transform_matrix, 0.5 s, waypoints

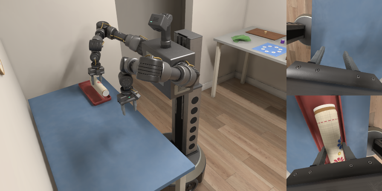R 437 -373 90, 14 1 -99, -99 -8 -14, 49. L 398 163 150, 0 0 -100, 100 8 0, 60. Base. Camera 754 1149 923, -35 -76 -54, -89 45 -7
right matrix: 0.083 -0.987 0.138 0.437 -0.997 -0.081 0.015 -0.373 -0.003 -0.139 -0.990 0.090; gripper: 0.049
left matrix: -0.076 0.997 0.000 0.398 0.997 0.076 0.000 0.163 0.000 0.000 -1.000 0.150; gripper: 0.060
base: 0.000 0.000 0.000

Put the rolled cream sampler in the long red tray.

right matrix: 0.079 -0.972 0.220 0.442 -0.997 -0.077 0.020 -0.432 -0.002 -0.221 -0.975 0.081; gripper: 0.044
base: 0.000 0.000 -0.001
